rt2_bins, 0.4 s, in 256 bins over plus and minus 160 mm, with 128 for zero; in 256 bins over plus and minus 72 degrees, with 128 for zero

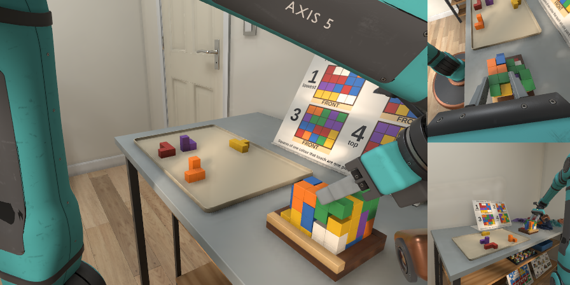R 363 -348 112, 18 68 -71, 97 -26 0, 43. Camera -19 -463 321, 68 64 -35, 68 -73 0

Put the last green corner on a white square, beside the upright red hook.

0 128 128 128 128 128 128 121
